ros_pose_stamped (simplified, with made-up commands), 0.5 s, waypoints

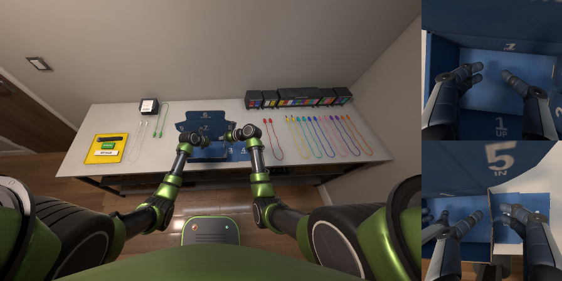R 600 -102 908, 41 11 -91, 7 -99 -9, 28, tips 0 -24 145, 12 22 146, -12 22 147. L 595 57 860, 40 8 -91, 4 -100 -8, 30, tips 0 24 146, 12 -23 147, -12 -23 146. Base. Head 0 58. Camera 103 0 1695, 53 0 -85, 0 -100 0
right_pose: {position: {x: 0.5997, y: -0.1018, z: 0.9078}, orientation: {x: -0.976, y: -0.023, z: -0.209, w: 0.050}}
right_gripper: {position: 0.0283}
right_thumb: {thumb_x: 0.0000, thumb_y: -0.0235, thumb_z: 0.1454}
right_index: {index_x: 0.0115, index_y: 0.0221, index_z: 0.1463}
right_middle: {middle_x: -0.0115, middle_y: 0.0217, middle_z: 0.1468}
left_pose: {position: {x: 0.5953, y: 0.0568, z: 0.8600}, orientation: {x: -0.977, y: -0.010, z: -0.207, w: 0.041}}
left_gripper: {position: 0.0302}
left_thumb: {thumb_x: 0.0000, thumb_y: 0.0242, thumb_z: 0.1456}
left_index: {index_x: 0.0115, index_y: -0.0228, index_z: 0.1467}
left_middle: {middle_x: -0.0115, middle_y: -0.0234, middle_z: 0.1465}
base: {forward: 0.0000, left: 0.0000, turn_left: 0.000}
head: {pan: 0.000, tilt: 1.012}

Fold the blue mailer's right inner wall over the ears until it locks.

right_pose: {position: {x: 0.5769, y: -0.1982, z: 0.8841}, orientation: {x: -0.987, y: -0.027, z: -0.130, w: 0.087}}
right_gripper: {position: 0.0594}
right_thumb: {thumb_x: 0.0000, thumb_y: -0.0394, thumb_z: 0.1454}
right_index: {index_x: 0.0115, index_y: 0.0384, index_z: 0.1464}
right_middle: {middle_x: -0.0115, middle_y: 0.0382, middle_z: 0.1469}
left_pose: {position: {x: 0.5964, y: 0.0563, z: 0.8088}, orientation: {x: -0.977, y: -0.010, z: -0.209, w: 0.039}}
left_gripper: {position: 0.0308}
left_thumb: {thumb_x: 0.0000, thumb_y: 0.0245, thumb_z: 0.1457}
left_index: {index_x: 0.0115, index_y: -0.0230, index_z: 0.1471}
left_middle: {middle_x: -0.0115, middle_y: -0.0233, middle_z: 0.1465}
base: {forward: 0.0001, left: -0.0001, turn_left: 0.000}
head: {pan: 0.003, tilt: 1.011}
